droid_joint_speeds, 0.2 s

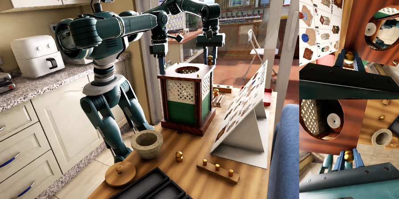R joints 99 30 -93 105 -82 90 -127, 423 -85 284, -1 0 -100, 36 -93 0, 26. L joints 109 7 -121 56 -58 79 129, 584 73 283, 0 0 -100, -100 1 0, 26. Torso joints 441. Base. Camera 826 -791 536, -52 74 -43, 85 52 -12

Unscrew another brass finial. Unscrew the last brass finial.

[-0.08, 0.00, 0.09, 0.00, -0.06, 0.08, -1.49, 0.63, 0.05, -0.04, -0.14, -0.02, 0.14, -0.05, 1.45, 0.63, 0.000, 0.000, 0.000, 0.00]
